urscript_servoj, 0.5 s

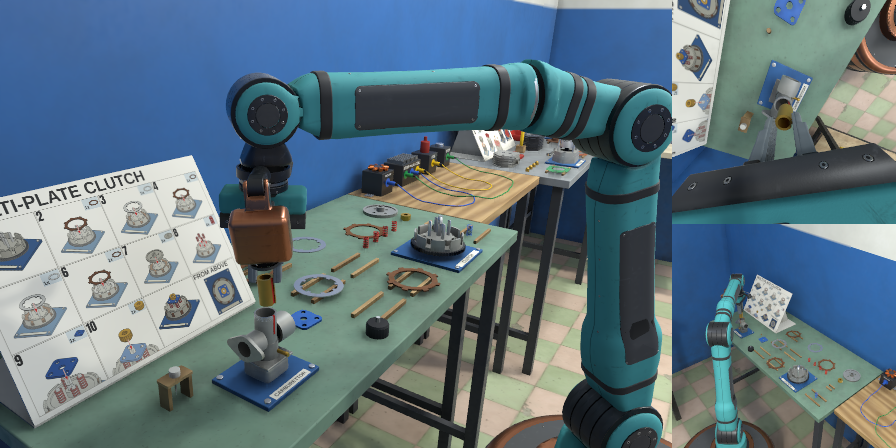R joints -30 7 85 0 88 -76, 640 339 175, 1 0 -100, -96 -29 -1, 23. Camera 379 972 494, 23 -91 -34, -97 -26 2
servoj([-0.5315, 0.1220, 1.4823, -0.0078, 1.5305, -1.3295])
rq_move(202)

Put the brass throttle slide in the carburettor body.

servoj([-0.5312, 0.1253, 1.4806, -0.0011, 1.5304, -1.3287])
rq_move(255)
